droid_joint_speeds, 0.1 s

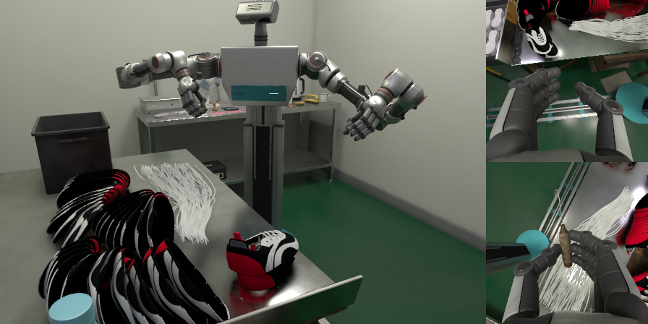R joints 66 71 -56 130 -85 73 -97, 406 -208 340, 22 47 -86, 90 -43 0, 10, tips 0 -16 145, 23 10 147, 0 12 146, -23 13 146. L joints 31 48 -2 86 -92 89 -150, 601 374 319, 39 -64 -66, -90 -43 -12, 22, tips 0 21 145, 23 -19 146, 0 -19 147, -23 -19 146. Torso joints 731. Base. Camera 1830 216 611, -93 -16 -32, -17 99 -1

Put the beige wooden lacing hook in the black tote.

[-0.02, 0.03, 0.00, -0.01, 0.02, -0.02, -0.04, 1.00, 0.000, 0.000, 0.000, 0.000, 0.000, 0.000, 0.000, 0.000, 0.000, 0.000, 0.000, 0.000, 0.01, 0.00, -0.01, 0.02, -0.01, 0.00, 0.02, 0.83, 0.000, 0.000, 0.000, 0.000, 0.000, 0.000, 0.000, 0.000, 0.000, 0.000, 0.000, 0.000, 0.000, -0.160, -0.103, 0.35]
